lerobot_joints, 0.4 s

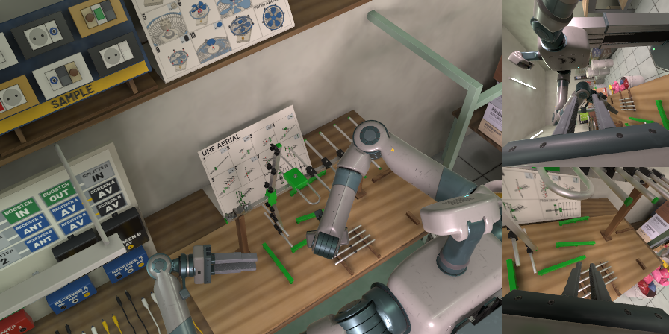R joints 99 -10 -117 114 77 -103 -25, 482 5 160, 49 -48 -73, -55 -82 17, 20. L joints 30 57 -9 95 150 -107 -153, 422 338 363, -43 -89 -14, 0 15 -99, 34. Torso joints 754. Base. Camera -243 660 1666, 57 -30 -77, -53 -85 -6
{"right_j1.pos": 99.0, "right_j2.pos": -10.0, "right_j3.pos": -117.2, "right_j4.pos": 114.5, "right_j5.pos": 77.1, "right_j6.pos": -102.6, "right_j7.pos": -25.2, "right_grip.pos": 15, "left_j1.pos": 29.6, "left_j2.pos": 56.9, "left_j3.pos": -9.4, "left_j4.pos": 95.5, "left_j5.pos": 150.0, "left_j6.pos": -106.9, "left_j7.pos": -153.5, "left_grip.pos": 27, "t1.pos": 754.2, "forward.pos": 0.0, "left.pos": 0.0, "turn_left.pos": 0.0}

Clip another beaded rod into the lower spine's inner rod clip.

{"right_j1.pos": 101.9, "right_j2.pos": -10.8, "right_j3.pos": -117.5, "right_j4.pos": 111.2, "right_j5.pos": 91.8, "right_j6.pos": -101.1, "right_j7.pos": -10.4, "right_grip.pos": 15, "left_j1.pos": 29.9, "left_j2.pos": 56.9, "left_j3.pos": -9.5, "left_j4.pos": 95.6, "left_j5.pos": 150.2, "left_j6.pos": -106.8, "left_j7.pos": -153.2, "left_grip.pos": 27, "t1.pos": 751.3, "forward.pos": 0.0, "left.pos": 0.0, "turn_left.pos": 0.0}
